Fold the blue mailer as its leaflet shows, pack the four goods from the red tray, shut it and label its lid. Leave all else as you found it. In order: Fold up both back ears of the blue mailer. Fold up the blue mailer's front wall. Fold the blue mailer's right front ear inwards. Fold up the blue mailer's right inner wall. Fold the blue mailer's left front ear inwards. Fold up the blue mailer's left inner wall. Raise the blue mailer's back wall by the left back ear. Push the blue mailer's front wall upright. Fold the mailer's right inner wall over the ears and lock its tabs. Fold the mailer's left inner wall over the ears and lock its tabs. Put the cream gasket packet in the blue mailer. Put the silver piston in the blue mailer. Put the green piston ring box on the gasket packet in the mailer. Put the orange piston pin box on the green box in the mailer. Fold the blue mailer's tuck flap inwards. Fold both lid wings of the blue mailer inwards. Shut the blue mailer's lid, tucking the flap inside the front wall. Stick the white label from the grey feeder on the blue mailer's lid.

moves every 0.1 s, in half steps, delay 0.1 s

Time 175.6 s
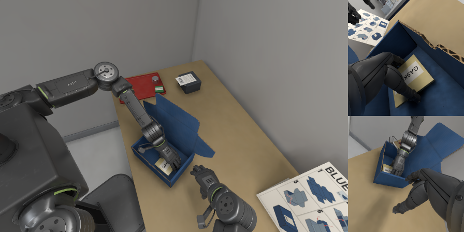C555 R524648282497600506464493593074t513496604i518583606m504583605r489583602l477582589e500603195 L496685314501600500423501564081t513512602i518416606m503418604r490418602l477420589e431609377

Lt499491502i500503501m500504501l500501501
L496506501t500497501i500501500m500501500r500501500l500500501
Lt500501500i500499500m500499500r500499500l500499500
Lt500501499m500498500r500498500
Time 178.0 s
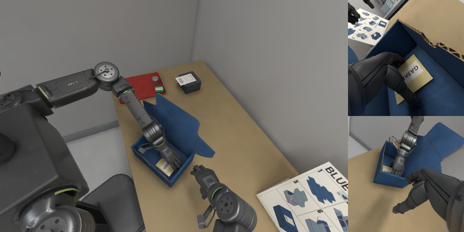C555 R525648282496600506464493593074t513496604i518583606m504583605r489583602l477582589e500603195 L496685314500600500423500564081t513516600i518406601m503406603r490405599l476408582e431609377

L496452499m500499500
Re502498501 L496422499e496446507
L496392499e492426508
L498370499l500500501e489416507
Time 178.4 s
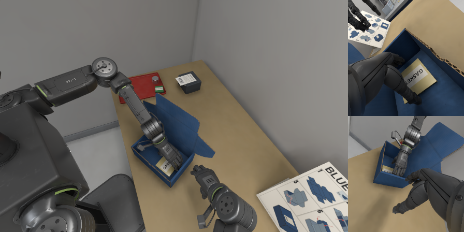C555 R524648282496600506464493593074t513496604i518583606m504583605r489583602l477582589e500603195 L496677314500600500423500564081t513516601i518406602m503405603r490405599l476408582e431605378

L498370499e484420508
L496404499
L496448499
hold
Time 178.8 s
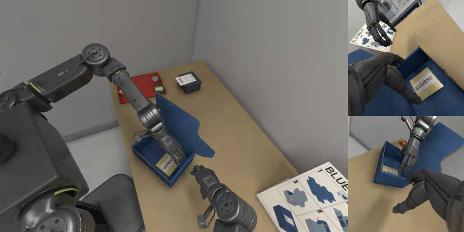C555 R524648282496600506464493593074t513496604i518583606m504583605r489583602l477582589e500603195 L496658314500600500423500564081t513516601i518406602m503405603r490405599l476408583e429592380

Ll500499499
L498498501
hold
L473498517500498500500t500494503i500507503m500507502r500504503l500507504
L433498546500492500500t500489504i500513504m500512502r500510503l500511506
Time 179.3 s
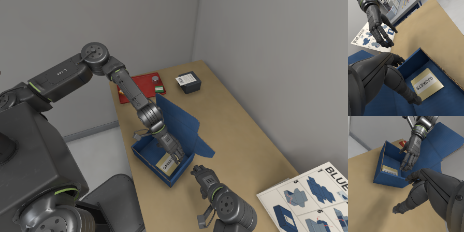C555 R525648282496600506464493593074t513496604i518583606m504583605r489583602l477582589e500603195 L496657314500600500423500564081t513516601i518406602m503405603r490405599l477409583e428591380

L395498575500486500500t500488503i500513503m500513502r500511503l500511506
L370500589500482500500t500489502m500510501r500511501l500505502e382484580
L363500593500482500500i500505500r500511500l499503501e365490578
L361500594500482500500t500498500i500505500m500505500r500505500e353496569
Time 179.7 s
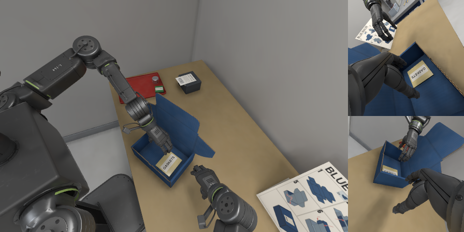C555 R525648282496600507464493593074t513496604i518583606m504583605r489583602l477582589e500603195 L483656324500600500419500559073t513504604i517419605m503418605r490416602l477422590e416589390

L363500591499482502500i500505500m500505500r500505500l499500500e338500561
L361500592499482502500t500497500e326504545
L363500593501482502500t500499500i500501500m500501500
L366500595501482502500t500490501i500505501m500502500
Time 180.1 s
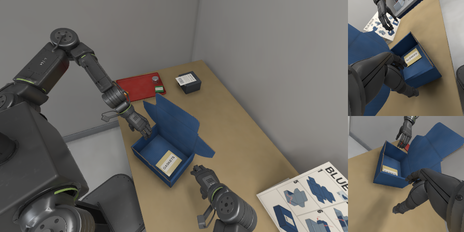C555 R525648282496600507464493593074t513496604i518583606m504583605r489583602l477582589e500603195 L461656339501600500414501550064t513501605i517425605m503424605r490423602l477426592e390588401

L397502605501472502500t500498500i501500500m500501500
L451506622501456502500t500495500i500503500
L501510638499440502500t500488500i500506500m500504500e433514490
L531510651501430502500t500501500i500498500m500499500
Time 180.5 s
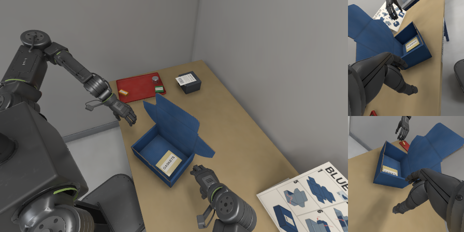C555 R524648282497600507464493593074t513496604i518583606m504583605r489583602l477582589e500603195 L444657356501600500407501537057t513496605i518427605m503425605r490424602l477425592e360592402

L540510655501426502500m500499500
L541510657502424501500
L540510655502424499500
L540510655502424499500e537500507
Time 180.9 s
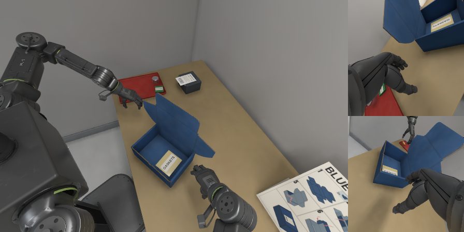C555 R525648283496600506464493593074t513496604i518583606m504583605r489583602l477582589e500602195 L450659381500600499400500498058t513495605i518425606m503425605r490424602l477425592e357594401

L542510654502424499500
L543510656502424499500
L545508656502424499500
L543508656504424499500
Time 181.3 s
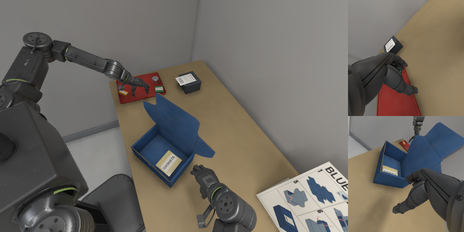C555 R524648283497600506464493593074t513496604i518583606m504583605r489583602l477582589e500602195 L457661406500600499410499456059t513497605i518425606m503425605r490424602l477424592e364594402

L542510654504424499500e592506503
L542510654504424499500e603510498
L542508654504426499500e618514492
L542508654504426499500e634528484
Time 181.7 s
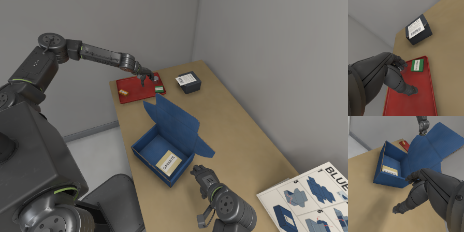C555 R524648283497600506464493593074t513496604i518583606m504583605r489583602l477582589e500602195 L464662432500600499436499423059t513497605i518425606m503425605r490424602l477424592e377595403

L537516633504434499500
L527534594504452499500
L516538552504472499500
L506528523
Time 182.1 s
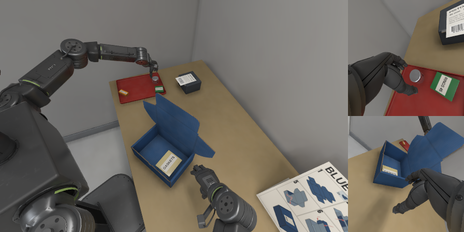C555 R525648283497600506464493593074t513496604i518583606m504583605r489583602l477582589e500603195 L471665454500600499468499405059t513497605i518425606m503425605r490424602l477424592e397600400

L500512508
L496504501502498499500
L498500499
hold
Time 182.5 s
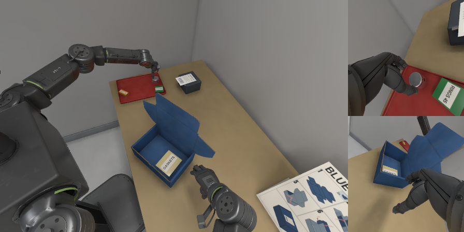C555 R524648282497600506464493593074t513496604i518583606m504583605r489583602l477582589e500603195 L471669457500600500474500404059t513497605i518425605m503425605r490424602l477424592e401604399

hold
hold
L498516501
L496534501
L496548501
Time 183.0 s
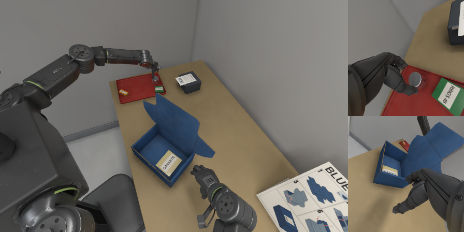C555 R524648282496600506464493593074t513496604i518583606m504583605r489583602l477582589e500603195 L472670457500600500474500403059t513497605i518425606m503425605r490424602l477424592e401604399

L496548499
L496540499
L496532499
L498526499
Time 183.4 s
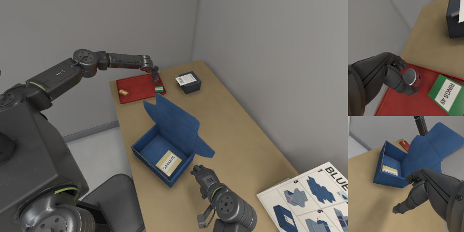C555 R524648283496600506464493593074t513496604i518583606m504583605r489583602l477582589e500603195 L471678457500600500474500403059t513497605i518425606m503425605r490424602l477424592e403609398

L498524499
L498516499
hold
hold
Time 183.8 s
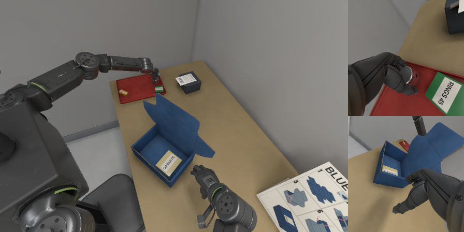C555 R524648283496600506464493593074t513496604i518583606m504583605r489583602l477582589e500603195 L471682457500600500474500403059t513497605i518425606m503425605r490424602l477424592e404611397

hold
Lt500499500i500502500m500503500r500503500l500503500
Lt500497500i500504500m500505500r500505500l500505500
Li500504500m500505500l500504500
Li500504500m500505500r500505500l499501499
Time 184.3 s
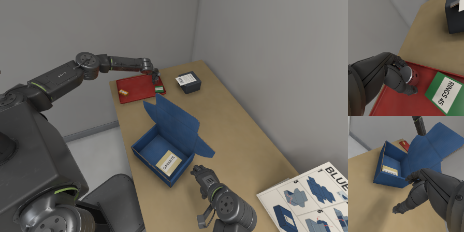C555 R524648283496600506464493593074t513496604i518583606m504583605r489583602l477582589e500603195 L471682458500600500474500403055t513495605i518427605m503428605r490427602l478430593e404612397

Lt500497500i500504500m500505500r500505500l499498498
Li500504500m500505500r500505500
Lt500497500i500505500m500505500r500505500l499493498
Lt500497500i500505500m500505500r500505500
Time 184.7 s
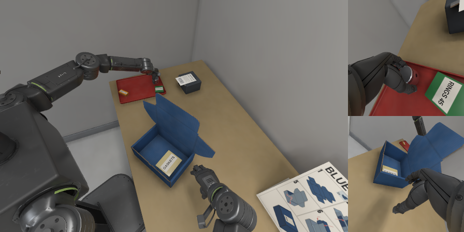C555 R524648283496600506464493593074t513496604i518583606m504583605r489583602l477582589e500603195 L471682458500600500474500403047t513492605i518432605m504434605r490433602l477430592e404612397

Lt500497500i500505500m500505500r500505500l500496500
Lt500496500i500505500m500505500r500505500
Li500505500m500501500r500505500
Lt500501500i500506500r500505500
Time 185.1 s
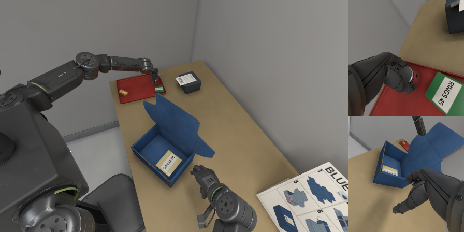C555 R524648283496600506464493593074t513496604i518583606m504583605r489583602l477582589e500603195 L471682458500600500474500403040t513490605i518437606m503438606r490439602l477424592e404612397

Lt500494499i500503499m500502499r500504500
Lt500487498i500505498m500504498
Lt501485498m500504499
Lt501490499i499504499
Lt501489499i499506499
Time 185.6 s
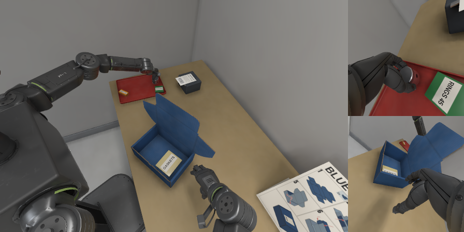C555 R524648283496600506464493593074t513496604i518583606m504583605r489583602l477582589e500603195 L471682458500600500474500403038t513489604i518438605m503439605r490444602l477425592e404612397

hold
Li500507499m500505499
L498492499
L498484499t500488499
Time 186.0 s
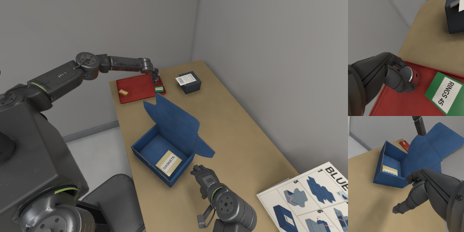C555 R524648283496600506464493593074t513496604i518583606m504583605r489583602l477582589e500603195 L471682458500600500474500403038t513488605i517438605m503438605r490444602l477425592e404612397

L498478499t500488498i500507499
L498472499t500487498
L497462497i500508499e497476505
L498448499t500486498i499509499e493464504
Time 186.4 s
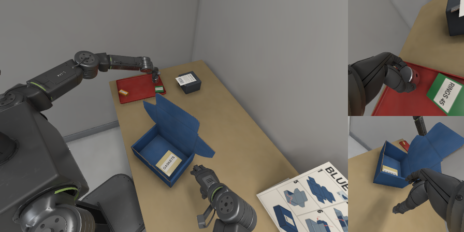C555 R524648283496600506464493593074t513496604i518583606m504583605r489583602l477582589e500603195 L471679458500600500474500403037t513488604i518438605m503439605r490444602l477425592e403610397

L498436499t500485497i499509498m500506498
L496432499t500483497i499511498m501508498r500502500
L496448499
hold
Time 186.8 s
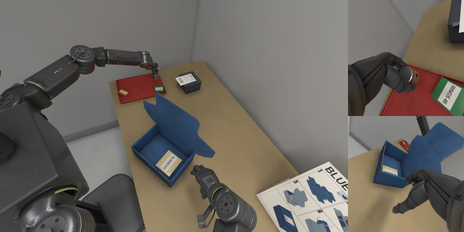C555 R524648283496600506464493593074t513496604i518583606m504583605r489583602l477582589e500603195 L471670457500600500474500403037t513488604i517438605m503439605r490444602l477425592e401604398

hold
hold
hold
hold
L493466481500508500500
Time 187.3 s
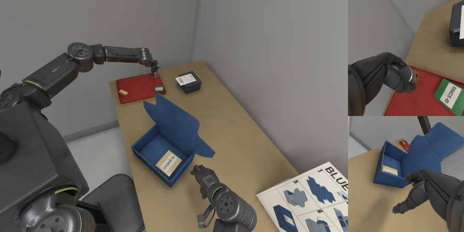C555 R524648283496600506464493593074t513496604i518583606m504583605r489583602l477582589e500603195 L471667458500600500474500403037t513488604i517438605m504439605r490446602l477425592e401602399

L488440460500518500500
L477436427500534500500
L468458399500548500500
L463478380500558500500e394470515
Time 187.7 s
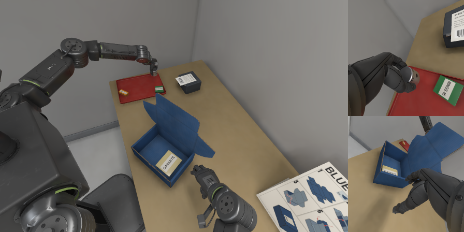C555 R525648283496600506464493593074t513496604i518583606m504583605r489583602l477582589e500603195 L470660453500600500466500406037t513488604i517438605m504439605r490446602l477425592e394597401

L461488372498564501500e399480510
L462492369498566501500e410488505
L461492367496566501500e418494501
L460494368496564501500e423496497
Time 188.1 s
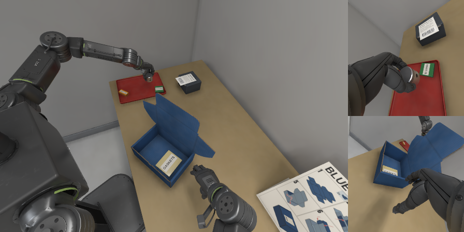C555 R524648283496600506464493593074t513496604i518583606m504583605r489583602l477582589e500603195 L464657433500600501437501423037t513488604i517438605m504439605r490446602l477425592e377593403

L460492368498564501500e433498495
L460492368498564501500e438500493
L461492367498566501500e449502493
L461492367498566501500e457502493
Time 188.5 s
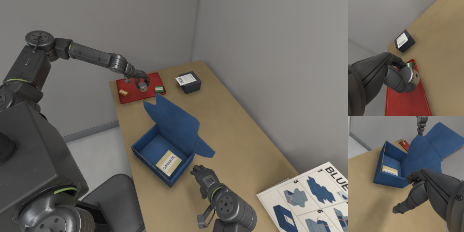C555 R524648283496600506464493593074t513496604i518583606m504583605r489583602l477582589e500603195 L458656412500600501413501450037t513488604i517438605m504439605r490446602l477425592e365593402

L461492367498566501500e465502493
L460492370498564501500e471502493
L460492370497564503500e480498495
L460492368497564503500e489496497
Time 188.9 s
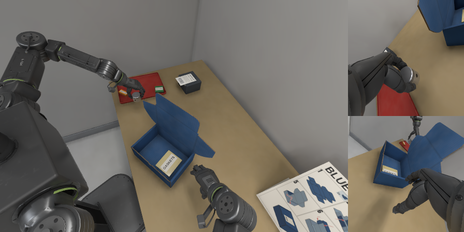C555 R524648283496600506464493593074t513496604i518583606m504583605r489583602l477582589e500602195 L452655390501600501401501484037t513488604i517438605m504439605r490446602l477425592e357593401

L461492367498566501500e497494497
L461492367498566501500
L466494370498564501500
L491494378498558501500
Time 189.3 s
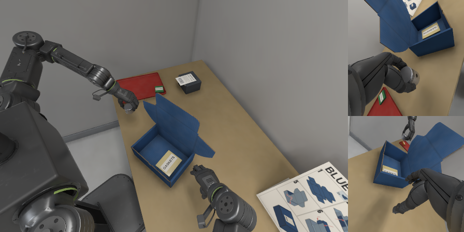C555 R524648283496600506464493593074t513496604i518583606m504583605r489583602l477582589e500603195 L446654369500600501402500521037t513488604i517438605m504439605r490446602l477425592e356592401

L525496390498548501500
L572496403498538501500
L610498414498528501500e673472498
L632498420498522501500e685476481
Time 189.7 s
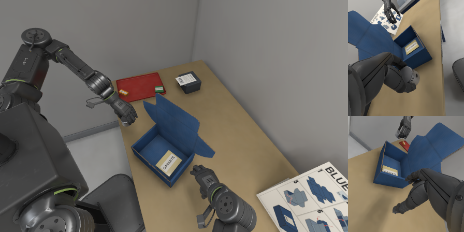C555 R524648283497600506464493593074t513496604i518583606m504583605r489583602l477582589e500603195 L449653351500600501412500548037t513488604i517438605m504439605r490446602l477425592e369589402

L641498422498520501500e681484465
L643500422498518499500e669498452
L638500425499518498500
L610508438499514496500
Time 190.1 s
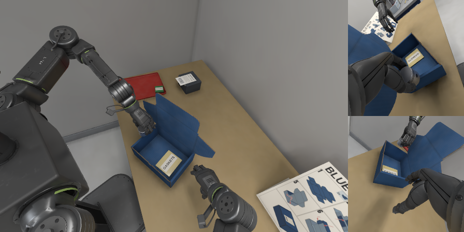C555 R525648283496600506464493593074t513496604i518583606m504583605r489583602l477582589e500602195 L471653339498600500419499558037t513488604i517438605m504439605r490446602l477425592e398586398

L576518458499510496500
L540538477
L516560492
L503580497e523544492
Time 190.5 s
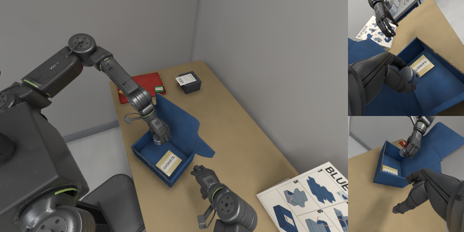C555 R525648282496600506464493593074t513496604i518583606m504583605r489583602l477582589e500602195 L486656330499600500423499564037t513488604i517438605m504439605r490446602l477425592e414589391

L498594501e521550493
L498594499e517550494
L498586499
L496566499
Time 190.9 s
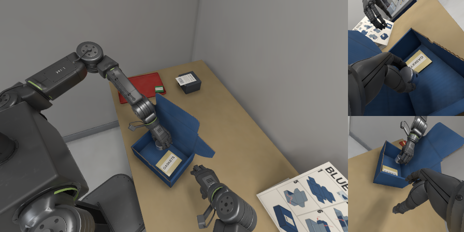C555 R525648282496600506464493593074t513496604i518583606m504583605r489583602l477582589e500602195 L487670330500600500423500564037t513488604i517438605m504439605r490446602l477425592e417597390

L496548501
L496534501
L498526501
L498518501
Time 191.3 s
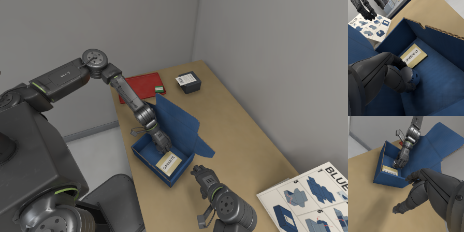C555 R524648282496600506464493593074t513496604i518583606m504583605r489583602l477582589e500603195 L487680330500600500423500564037t513488604i517438605m504439605r490446602l477425592e419603389

hold
hold
L496500499
hold
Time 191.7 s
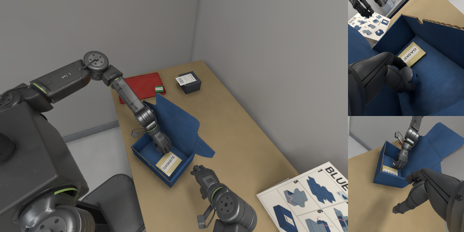C555 R524648282496600506464493593074t513496604i518583606m504583605r489583602l477582589e500603195 L487682330500600500423500564037t513488604i517438605m504439605r490446602l477425592e419605389

hold
Lt501491499i500505499m500504499
Lt500499500i500501500m500501500
Lt500501500i500499500m500499500r500499500l500499500
Lt500501500i500498500m500498500r500498500l500498499
Lt500502500i500498500m500497500r500497500l500497499
Lt500502500i500497500m500497500r500496500l500496499
Lt500508500i500490500m500490500r500490500l500494498
Lt500506500m500490500r500486500l500493497
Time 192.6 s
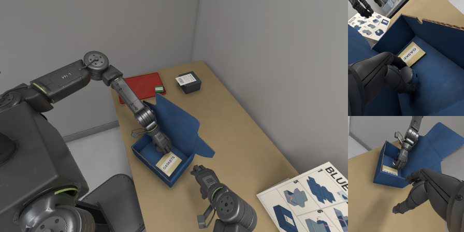C555 R524648282496600506464493593074t513496604i518583606m504583605r489583602l477582589e500603195 L487682330500600500423500564043t513491604i518436606m503436606r490443602l477423591e419605389

Lt500503500l500496498
Lr500490500l500499500
Ll500502501
Ll500503501
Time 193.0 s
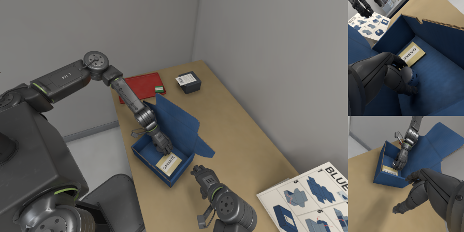C555 R524648282496600506464493593074t513496604i518583606m504583605r489583602l477582589e500603195 L487682330500600500423500564057t513496604i518426606m503426606r490429602l477418589e419605389

L498494501l500504502
L498486501l500503501
L498474501l500503501
L498462499
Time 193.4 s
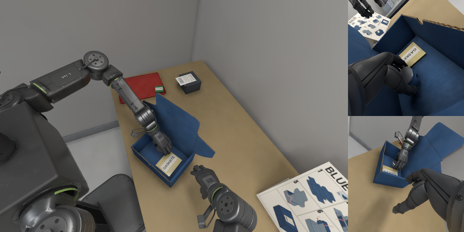C555 R525648282496600506464493593074t513496604i518583606m504583605r489583602l477582589e500603195 L487682330500600500423500564057t513496604i518426606m503426606r490426602l477422590e419605389

L498438499e495456503
L498406499l500501501
L496380499
L496366499
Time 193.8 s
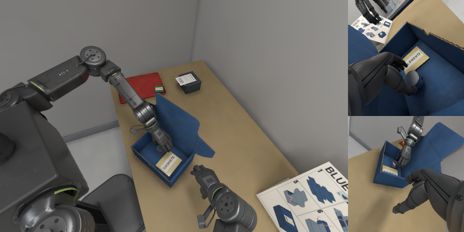C555 R525648282496600506464493593074t513496604i518583606m504583605r489583602l477582589e500602195 L487673330500600500423500564057t513496604i518426606m503426606r490426602l477424591e418599390

L496386499l499500500
L496426499
Ll500499500
hold
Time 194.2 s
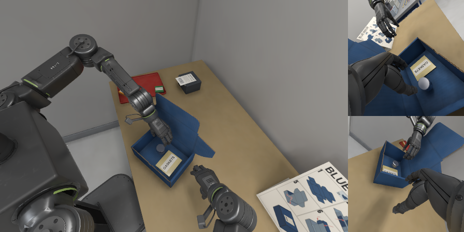C555 R524648282496600506464493593074t513496604i518583606m504583605r489583602l477582589e500602195 L487654330500600500423500564057t513496604i518426606m503426606r490426602l477424591e414589391

hold
hold
L454500530500492500500t500503500i500497500m500497500r500497500l500498499e457486519
L409500563500482500500t500506500i500493500m500493500r500493500l500495498
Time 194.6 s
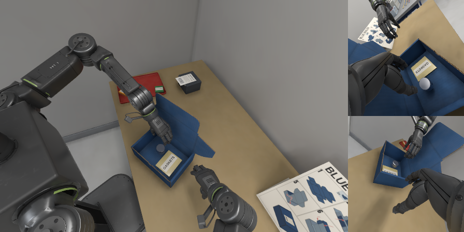C555 R525648282496600506464493593074t513496604i518583606m504583605r489583602l477582589e500602195 L487653330500600500423500564057t513496604i518426606m503426606r490426602l477424591e414588391

L372498587500476500500
L357498595500474500500
L355498595501472502500e325504541
L357500595501472502500e314512525
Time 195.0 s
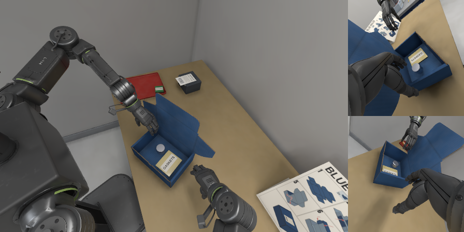C555 R524648283496600506464493593074t513496604i518583606m504583605r489583602l477582589e500603195 L468653344501600500415501553069t513501604i518420606m503419606r490419602l477419589e395586399

L359500594501472502500e304522508
L364500595501472502500e301534488
L390504595499464502500
L428506595499456502500
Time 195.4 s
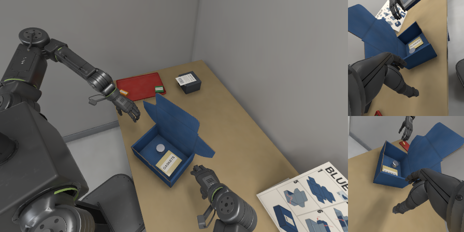C555 R524648282496600507464493593074t513496604i518583606m504583605r489583602l477582589e500603195 L445653360501600500408501539070t513502604i518419606m503419606r490419602l477419589e363589402

L477510595501442502500
L517512597501434502500
L542512597501426502500
L550512597501424502500
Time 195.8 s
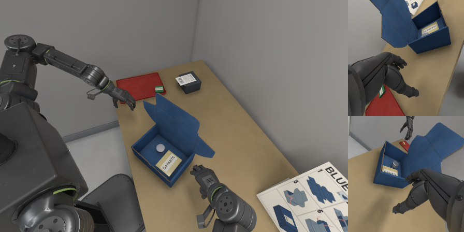C555 R524648283497600506464493593074t513496604i518583606m504583605r489583602l477582589e500603195 L442654375500600499400500508070t513502604i518419606m503419606r490419602l477419589e348595398

L552512596502422499500
L552512596502422499500e564488516
L552514598504422499500
L554512597504422499500
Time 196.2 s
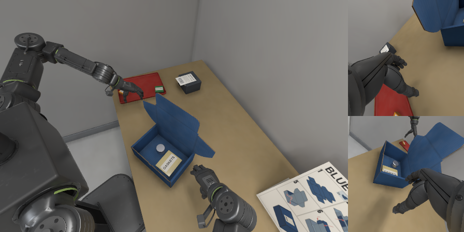C555 R524648283497600506464493593074t513496604i518583606m504583605r489583602l477582589e500603195 L450657391499600499406499465070t513502604i518419606m503419606r490419602l477419589e356594401

L554514597504422499500
L554512596501422498500
L554514596502422499500e594502504
L554512596502422499500e599500499
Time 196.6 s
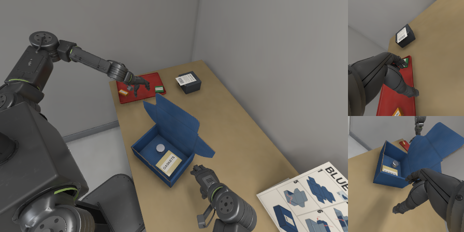C555 R524648283497600506464493593074t513496604i518583606m504583605r489583602l477582589e500603195 L459659407500600499430499429070t513502604i518419606m503419606r490419602l477419589e369593403

L554512596504422499500e604502494
L554512596504422499500
L554512596504424499500
L554512596502424499500
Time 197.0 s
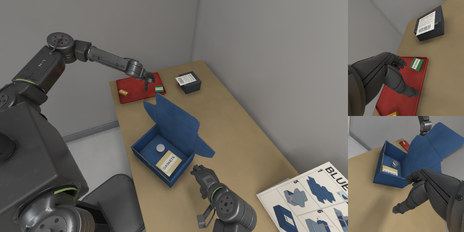C555 R524648283497600506464493593074t513496604i518583606m504583605r489583602l477582589e500603195 L468661423500600499467499406070t513502604i518419606m503419606r490419602l477419589e385594402

L551516592502426499500
L546522583502432499500
L531542556504452499500
L515556527
